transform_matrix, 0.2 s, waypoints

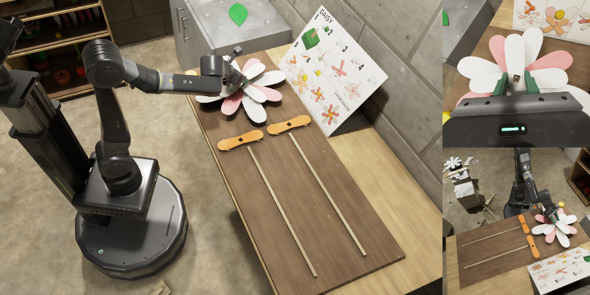R 492 360 917, 43 55 -71, 79 -62 0, 35. Base. Camera 541 -619 1873, -7 56 -83, 99 14 1
matrix: 0.441 0.785 0.435 0.492 0.558 -0.619 0.553 0.360 0.704 -0.001 -0.711 0.917; gripper: 0.035
base: 0.000 0.000 0.000

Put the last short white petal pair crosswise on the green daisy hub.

matrix: 0.440 0.785 0.435 0.493 0.557 -0.619 0.553 0.360 0.704 -0.001 -0.710 0.912; gripper: 0.000
